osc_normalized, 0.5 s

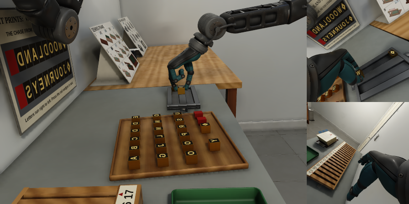R 531 -331 1217, 0 0 -100, 100 0 0, 96, tips 15 -12 123, 21 106 124, 4 106 125, -13 107 122. L 45 -18 944, 0 1 -100, -2 100 1, 10, tips 15 -28 124, 15 -61 125, 6 -45 62, -10 -43 56. Camera 894 -45 1213, -93 -8 -35, -5 100 -8

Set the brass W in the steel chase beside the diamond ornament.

[0.000, 0.000, 0.000, 0.000, 0.000, 0.000, -1.00, 0.000, 0.000, 0.000, 0.000, 0.000, 0.000, 0.000, 0.000, 0.000, 0.000, 0.000, 0.000, -0.602, -0.111, -0.046, 0.000, 0.000, -0.015, 1.00, 0.000, 0.000, 0.000, 0.000, 0.000, 0.000, 0.000, 0.000, 0.000, 0.000, 0.000, 0.000]
